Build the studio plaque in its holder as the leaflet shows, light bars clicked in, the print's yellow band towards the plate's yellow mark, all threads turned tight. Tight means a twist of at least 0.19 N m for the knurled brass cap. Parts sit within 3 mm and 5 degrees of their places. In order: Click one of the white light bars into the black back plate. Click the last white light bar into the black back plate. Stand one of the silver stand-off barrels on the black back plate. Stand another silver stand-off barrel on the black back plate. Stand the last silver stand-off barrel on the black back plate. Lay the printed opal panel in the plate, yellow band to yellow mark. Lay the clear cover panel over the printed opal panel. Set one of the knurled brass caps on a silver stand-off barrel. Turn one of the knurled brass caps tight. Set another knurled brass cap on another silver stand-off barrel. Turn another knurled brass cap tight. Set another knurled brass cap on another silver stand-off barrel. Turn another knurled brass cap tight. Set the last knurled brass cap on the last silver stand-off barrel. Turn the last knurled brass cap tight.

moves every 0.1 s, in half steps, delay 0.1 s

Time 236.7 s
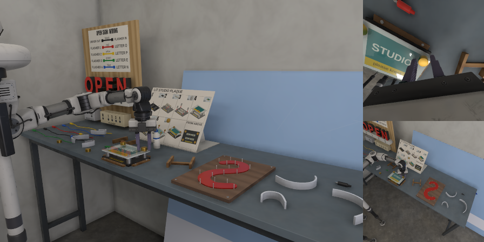C512 R458595536500600502599500512034e384549587

R500498500499374497500e498486499
R500500500498374499500
R500500500500374500500e499482497
R500500500500374500500
R500500500501374498500e496480499
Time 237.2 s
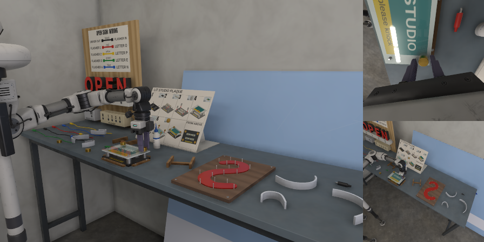C512 R458595536500600501533499594034e383546587

R500500500499374497500
R500500500499374497500e496482499
R500500500499374497500
R500500500500380500481e499480496
R500500500500412500500
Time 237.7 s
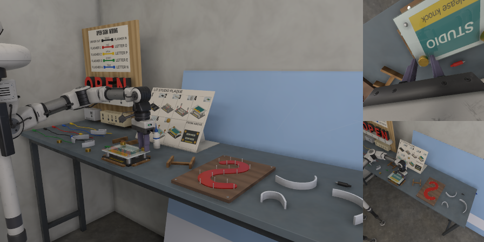C512 R458595536501600501431499572034e382541586

R500500500500448500500
R500500500500478500500
R500500500500492500500
hold
hold
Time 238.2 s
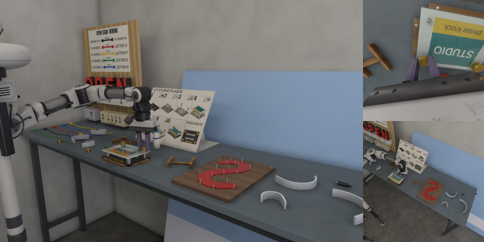C512 R458595536500600502406499535024e382539586

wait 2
R500500500500548500500
R500500500500596500500e501514503
R500500500499622502500
R500500500499624502500e501514503
R500500500499624502500
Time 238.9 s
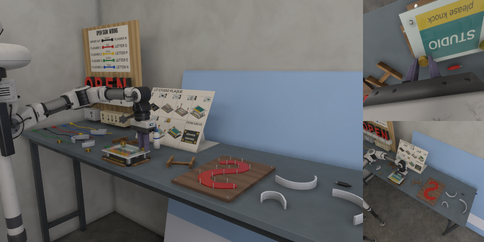C512 R458595536500600502437499578024e382542586

R500500500501624503500e504512499
R500500500501624503500
R500500500502624501500e502510501
R500500500500624500500
R500500500499624502500e499508502
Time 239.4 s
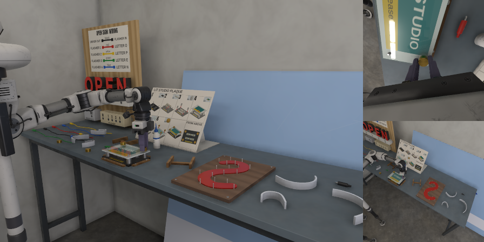C512 R458595536500600501539499592024e383546587

R500500500501624503500
R500500500501624503500e503506499
R500498500499622502500
R500498500499620502500e499510502
R500498500499604502500
